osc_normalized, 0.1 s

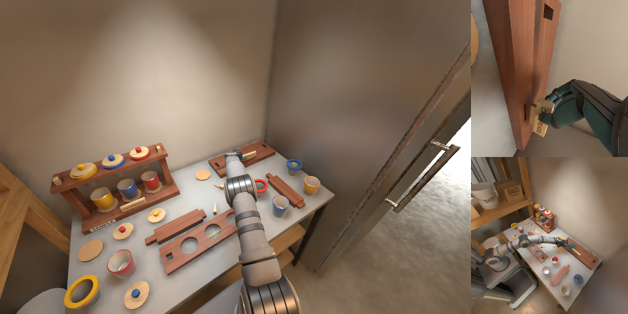R 666 -368 70, 0 -82 -57, 100 0 1, 8, tips 12 28 104, 20 49 105, 5 48 105. Base. Camera 13 111 711, 66 -42 -62, -54 -84 0

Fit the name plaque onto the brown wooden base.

[-0.001, 0.002, -0.011, -0.044, 0.018, 0.022, 1.00, 0.000, 0.000, 0.000, 0.000, 0.000, 0.000, 0.000, 0.000, 0.000, 0.000, 0.000, 0.000]
